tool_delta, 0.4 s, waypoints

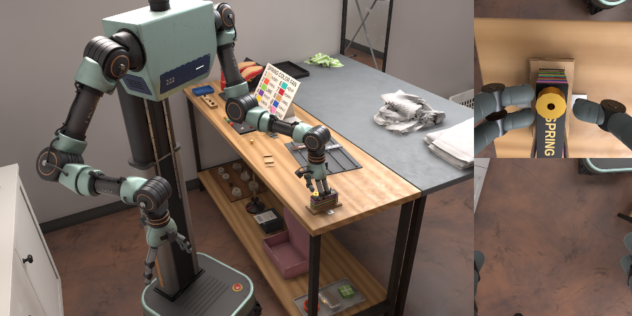R -249 830 844, 0 100 0, 61 0 80, 126, tips 0 -75 146, 12 74 147, -12 74 147. L 220 913 1227, 1 100 0, -37 0 93, 31, tips 0 25 129, 12 -23 131, -12 -23 131. Base. Camera 976, -4 51 86, 100 7 0

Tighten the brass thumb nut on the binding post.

R500500500t500500500i500500500m500500500 L501499500499499399501t500501501i500500500m500500500 B500500500
